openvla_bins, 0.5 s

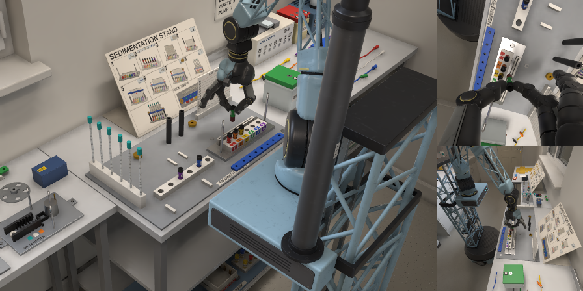R 48 -127 1852, -6 80 59, -91 -29 29, 9, tips 0 -18 175, 30 94 177, 0 15 177, -30 94 177. Camera 1952, 6 -79 -60

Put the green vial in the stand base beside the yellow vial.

163 140 161 129 125 127 0 128 128 128 128 128 128 128 128 128 128 128 128
